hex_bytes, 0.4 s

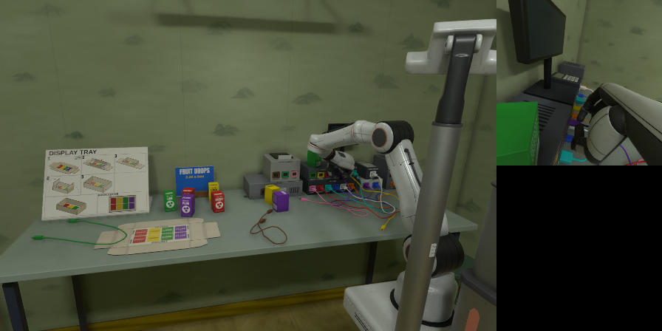R 469 468 1461, 11 89 45, 98 -17 11, 0, tips 23 53 154, 27 80 157, 9 64 89, -15 61 79, -31 59 72. Base. Camera 1391, 0 27 96, 100 -1 0

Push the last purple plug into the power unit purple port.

8007EF8237CA8097C5FFF800800800800800800800800800800800800800800800800800800
